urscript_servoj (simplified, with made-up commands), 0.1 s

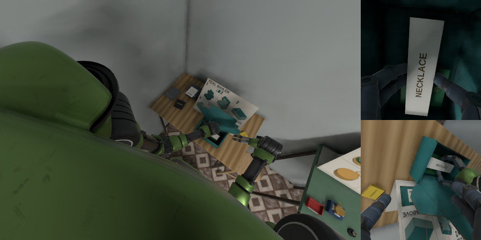R joints 6 -7 112 -5 -82 -108, 482 -196 192, 19 53 -83, -37 82 44, 96, tips 0 -58 145, 12 56 147, -12 56 147. L joints -33 4 76 -23 -46 -143, 484 -2 41, -1 0 -100, 99 -11 -1, 37, tips 0 27 144, 12 -27 146, -12 -27 146. Torso joints 791. Base. Camera 84 31 974, 35 22 -91, 53 -85 0
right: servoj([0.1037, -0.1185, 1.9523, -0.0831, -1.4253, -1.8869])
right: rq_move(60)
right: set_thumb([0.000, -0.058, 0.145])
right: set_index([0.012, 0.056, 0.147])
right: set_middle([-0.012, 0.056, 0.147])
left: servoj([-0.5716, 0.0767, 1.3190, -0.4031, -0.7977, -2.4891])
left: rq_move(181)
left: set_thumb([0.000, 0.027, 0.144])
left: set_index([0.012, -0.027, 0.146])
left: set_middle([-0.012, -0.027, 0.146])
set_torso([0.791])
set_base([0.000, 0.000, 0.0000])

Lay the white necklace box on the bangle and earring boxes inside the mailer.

right: servoj([0.1039, -0.1174, 1.9505, -0.0829, -1.4251, -1.8871])
right: rq_move(59)
left: servoj([-0.5724, 0.0778, 1.3113, -0.4072, -0.7895, -2.4822])
left: rq_move(210)
left: set_thumb([0.000, 0.015, 0.141])
left: set_index([0.012, -0.018, 0.144])
left: set_middle([-0.012, -0.017, 0.144])
set_base([0.000, 0.000, 0.0002])
